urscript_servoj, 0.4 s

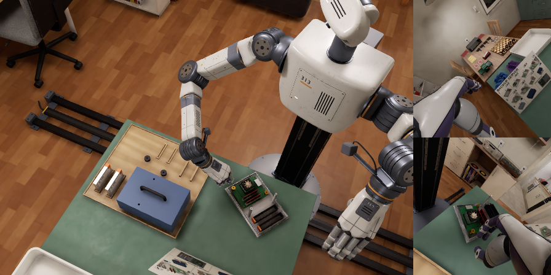R joints 26 44 -45 103 84 -78 -70, 393 -159 107, -3 0 -100, -31 95 1, 19, tips 16 33 123, 23 67 124, 6 69 124, -10 40 65, -21 39 59. L joints 109 54 -66 104 82 -102 47, 522 260 602, 0 0 -100, -100 0 0, 96, tips 15 12 123, 21 -106 124, 4 -106 125, -13 -107 122, -28 -104 102. Torso joints 783. Base. Camera 954 171 1487, -42 -30 -86, -62 79 3
servoj([0.4463, 0.7690, -0.7830, 1.7993, 1.4703, -1.3667, -1.2297]) # right
rq_move(204) # right
set_thumb([0.016, 0.033, 0.123]) # right
set_index([0.023, 0.067, 0.124]) # right
set_middle([0.006, 0.069, 0.124]) # right
set_ring([-0.010, 0.040, 0.065]) # right
set_little([-0.021, 0.039, 0.059]) # right
servoj([1.9003, 0.9417, -1.1474, 1.8090, 1.4278, -1.7716, 0.8145]) # left
rq_move(0) # left
set_thumb([0.015, 0.012, 0.123]) # left
set_index([0.021, -0.106, 0.124]) # left
set_middle([0.004, -0.106, 0.125]) # left
set_ring([-0.013, -0.107, 0.122]) # left
set_little([-0.028, -0.104, 0.102]) # left
set_torso([0.783])
set_base([0.000, 0.000, 0.0000])

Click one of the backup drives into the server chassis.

servoj([0.3173, 0.9369, -0.6163, 1.8431, 1.3972, -1.0642, -0.7907]) # right
rq_move(229) # right
set_thumb([0.016, 0.044, 0.120]) # right
set_index([0.023, 0.059, 0.123]) # right
set_middle([0.006, 0.061, 0.123]) # right
set_ring([-0.010, 0.041, 0.064]) # right
set_little([-0.021, 0.039, 0.058]) # right
servoj([1.8992, 0.9426, -1.1480, 1.8095, 1.4271, -1.7708, 0.8139]) # left
set_base([0.000, 0.000, 0.0001])
